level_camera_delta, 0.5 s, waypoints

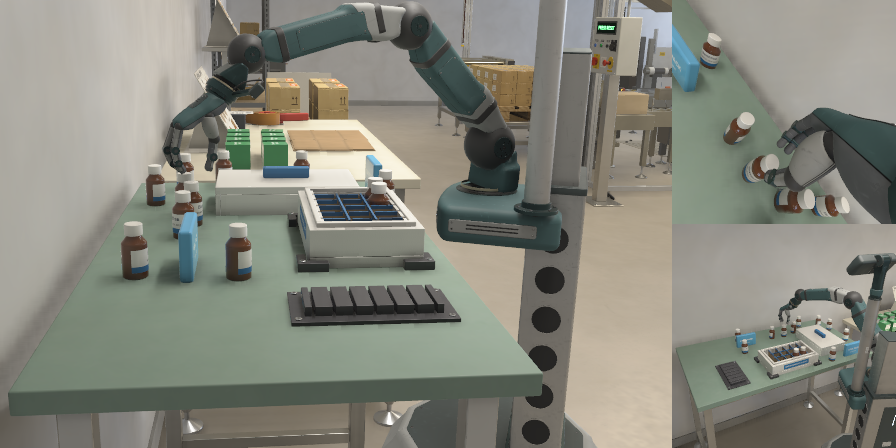R -266 274 1457, 1 100 0, -92 1 -40, 37, tips 15 21 125, 21 72 126, 4 73 126. Base. Camera 393, 0 26 97, 100 -2 0

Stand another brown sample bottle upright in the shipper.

R493501502499500501500t500500500i500500500m500500500 B500500500
